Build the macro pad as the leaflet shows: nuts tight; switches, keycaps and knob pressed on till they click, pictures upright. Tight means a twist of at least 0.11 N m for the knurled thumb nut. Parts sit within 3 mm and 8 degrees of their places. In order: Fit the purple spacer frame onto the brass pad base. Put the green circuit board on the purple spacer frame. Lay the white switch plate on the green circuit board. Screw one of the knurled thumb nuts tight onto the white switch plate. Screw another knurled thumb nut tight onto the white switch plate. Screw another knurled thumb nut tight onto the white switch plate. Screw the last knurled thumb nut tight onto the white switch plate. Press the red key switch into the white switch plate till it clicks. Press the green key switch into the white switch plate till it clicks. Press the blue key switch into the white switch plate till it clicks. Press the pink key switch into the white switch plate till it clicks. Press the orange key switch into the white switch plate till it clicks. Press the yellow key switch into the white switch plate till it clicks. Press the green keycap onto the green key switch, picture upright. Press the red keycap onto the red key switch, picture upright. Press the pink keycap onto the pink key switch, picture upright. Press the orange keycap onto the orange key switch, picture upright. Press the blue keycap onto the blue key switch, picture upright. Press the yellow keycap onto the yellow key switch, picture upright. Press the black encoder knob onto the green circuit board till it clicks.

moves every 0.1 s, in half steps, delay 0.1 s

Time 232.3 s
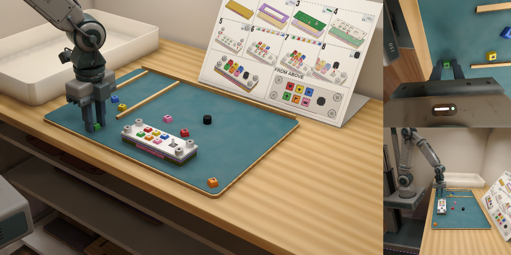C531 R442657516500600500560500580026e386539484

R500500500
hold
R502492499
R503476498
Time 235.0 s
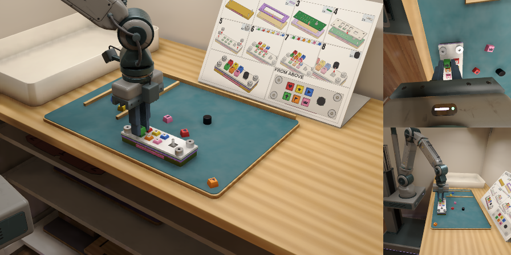C531 R470649498500600500560500580017e398542486

R500518500
R500520500
R500514500
R500506500
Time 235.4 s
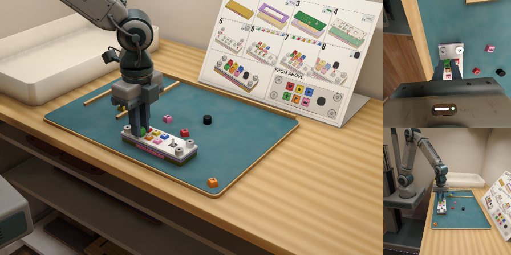C531 R470649498500600500560500580017e398542486

R500502500
R500498500
hold
hold
R500498500500500500510
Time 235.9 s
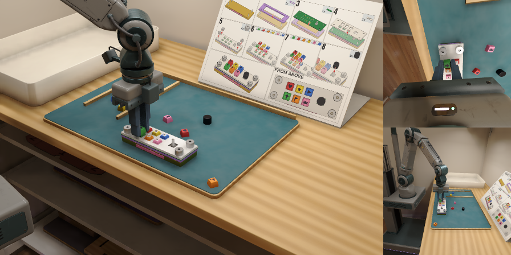C531 R470649498500600500560500580017e398542486

R500498500500500500504
R500496500
R501486502
R503474501500498500500
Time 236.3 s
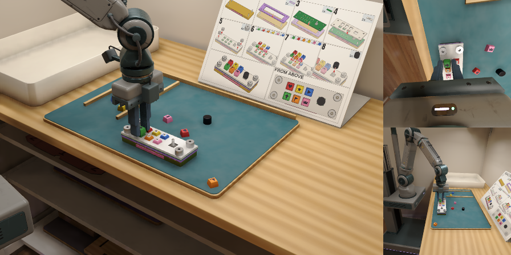C531 R470648498500600500560500580021e398542486

R515458505502484499500
R531452514500466500500
R556466525500438500500
R576490534500414500500
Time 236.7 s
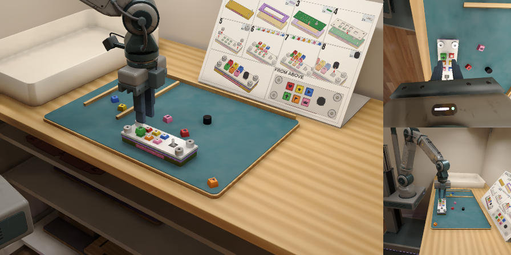C531 R474640499500600500547500588021e397541485

R584516536501406502500
R578530533501412502500
R559544526500432500500
R540548516502454499500
